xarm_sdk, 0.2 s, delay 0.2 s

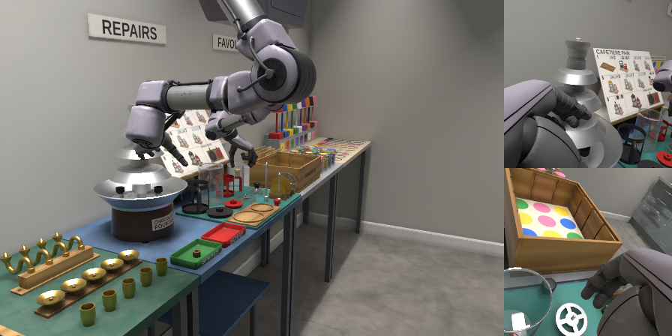R 313 -538 140, 10 -10 -99, -69 -72 0, 59, tips 15 10 124, 24 84 126, 5 84 125, -11 40 66, -27 37 59. L 200 82 302, -6 -73 -68, -92 31 -25, 96, tips 15 11 123, 26 -103 125, 5 -104 125, -16 -104 122, -40 -101 104. Base. Camera -452 935 513, 43 -88 -23, -90 -44 1
right.set_servo_cartesian([312.7, -538.0, 140.0, 180.0, -8.1, -43.9])
right.set_gripper_position(523)
right.move_thumb(15.0, 9.9, 124.0)
right.move_index(23.9, 84.4, 125.6)
right.move_middle(5.0, 83.5, 125.3)
right.move_ring(-11.3, 40.1, 66.4)
right.move_little(-27.0, 37.3, 59.1)
left.set_servo_cartesian([199.9, 81.6, 302.0, -159.6, -43.6, -123.1])
left.set_gripper_position(850)
left.move_thumb(15.1, 10.8, 123.4)
left.move_index(25.6, -102.6, 125.4)
left.move_middle(5.0, -104.2, 125.3)
left.move_ring(-15.9, -104.2, 121.7)
left.move_little(-39.6, -101.3, 103.6)
base.move(0.0, 0.0, 0.0)

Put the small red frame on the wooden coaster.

right.set_servo_cartesian([327.2, -532.4, 90.3, 180.1, -8.1, -43.9])
right.set_gripper_position(474)
right.move_thumb(15.0, 12.3, 124.1)
right.move_index(23.9, 82.4, 125.6)
right.move_middle(5.0, 81.0, 125.3)
right.move_ring(-11.3, 40.1, 65.4)
right.move_little(-26.8, 37.7, 59.5)
left.set_servo_cartesian([200.3, 82.1, 301.9, -159.6, -43.5, -123.1])
left.move_thumb(15.2, 10.9, 124.1)
left.move_index(25.8, -104.4, 125.5)
left.move_middle(5.0, -104.4, 125.3)
left.move_ring(-16.0, -104.3, 121.7)
left.move_little(-39.4, -101.6, 103.9)
base.move(0.0, -0.1, 0.0)
